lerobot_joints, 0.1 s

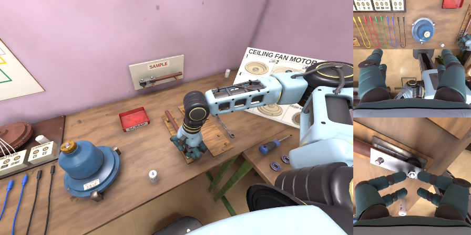R joints 105 62 -115 132 92 -73 -137, 344 -180 43, -5 9 -100, -90 -43 0, 17, tips 19 -17 109, 19 16 109, -19 17 109, -19 -17 108. L joints 160 31 -129 69 -39 116 -60, 412 240 459, 0 0 -100, 0 -100 0, 112, tips 19 66 131, 19 -66 131, -19 -66 131, -19 66 131. Torso joints 615. Base. Head -25 47. Camera 125 -34 515, 62 -29 -73, -42 -91 0
{"right_j1.pos": 105.3, "right_j2.pos": 61.9, "right_j3.pos": -114.6, "right_j4.pos": 132.4, "right_j5.pos": 92.2, "right_j6.pos": -73.3, "right_j7.pos": -137.2, "right_grip.pos": 15, "right_thumb_x.pos": 18.6, "right_thumb_y.pos": -16.8, "right_thumb_z.pos": 108.8, "right_index_x.pos": 18.6, "right_index_y.pos": 16.3, "right_index_z.pos": 108.9, "right_middle_x.pos": -18.6, "right_middle_y.pos": 17.0, "right_middle_z.pos": 108.7, "right_ring_x.pos": -18.6, "right_ring_y.pos": -17.1, "right_ring_z.pos": 108.4, "left_j1.pos": 160.2, "left_j2.pos": 30.5, "left_j3.pos": -129.2, "left_j4.pos": 69.4, "left_j5.pos": -38.8, "left_j6.pos": 115.5, "left_j7.pos": -60.3, "left_grip.pos": 100, "left_thumb_x.pos": 18.6, "left_thumb_y.pos": 66.1, "left_thumb_z.pos": 131.0, "left_index_x.pos": 18.6, "left_index_y.pos": -66.1, "left_index_z.pos": 131.0, "left_middle_x.pos": -18.6, "left_middle_y.pos": -66.1, "left_middle_z.pos": 131.0, "left_ring_x.pos": -18.6, "left_ring_y.pos": 66.1, "left_ring_z.pos": 131.0, "t1.pos": 615.2, "forward.pos": 0.0, "left.pos": 0.0, "turn_left.pos": 0.0, "pan.pos": -25.0, "tilt.pos": 47.0}

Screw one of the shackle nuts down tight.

{"right_j1.pos": 105.0, "right_j2.pos": 61.9, "right_j3.pos": -114.4, "right_j4.pos": 132.6, "right_j5.pos": 92.7, "right_j6.pos": -74.7, "right_j7.pos": -153.2, "right_grip.pos": 16, "right_thumb_x.pos": 18.6, "right_thumb_y.pos": -16.9, "right_thumb_z.pos": 108.8, "right_index_x.pos": 18.6, "right_index_y.pos": 16.5, "right_index_z.pos": 108.8, "right_middle_x.pos": -18.6, "right_middle_y.pos": 17.5, "right_middle_z.pos": 108.9, "right_ring_x.pos": -18.6, "right_ring_y.pos": -17.0, "right_ring_z.pos": 108.5, "left_j1.pos": 160.2, "left_j2.pos": 30.5, "left_j3.pos": -129.2, "left_j4.pos": 69.4, "left_j5.pos": -38.8, "left_j6.pos": 115.5, "left_j7.pos": -60.3, "left_grip.pos": 100, "left_thumb_x.pos": 18.6, "left_thumb_y.pos": 66.1, "left_thumb_z.pos": 131.0, "left_index_x.pos": 18.6, "left_index_y.pos": -66.1, "left_index_z.pos": 131.0, "left_middle_x.pos": -18.6, "left_middle_y.pos": -66.1, "left_middle_z.pos": 131.0, "left_ring_x.pos": -18.6, "left_ring_y.pos": 66.1, "left_ring_z.pos": 131.0, "t1.pos": 615.2, "forward.pos": 0.1, "left.pos": 0.0, "turn_left.pos": 0.0, "pan.pos": -25.0, "tilt.pos": 47.0}
